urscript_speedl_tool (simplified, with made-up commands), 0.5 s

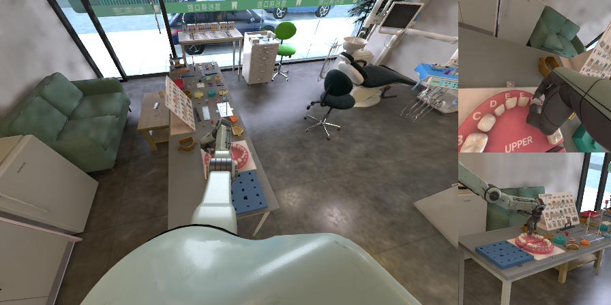R -123 813 646, 10 99 -9, -91 13 40, 2, tips 23 40 129, 25 68 131, 8 54 76, -13 52 67. Base. Head -35 52. Camera 835, 0 78 62, 100 0 0

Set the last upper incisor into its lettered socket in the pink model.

speedl(in_tool([-0.002, 0.004, 0.039, 0.00, 0.00, 0.00]), a=5)
rq_move(255)
set_thumb([0.000, 0.000, 0.000])
set_index([0.000, 0.000, 0.000])
set_middle([0.000, 0.000, 0.000])
set_ring([0.000, 0.000, 0.000])
set_base([0.000, 0.000, 0.000])
set_head([0.00, 0.00])
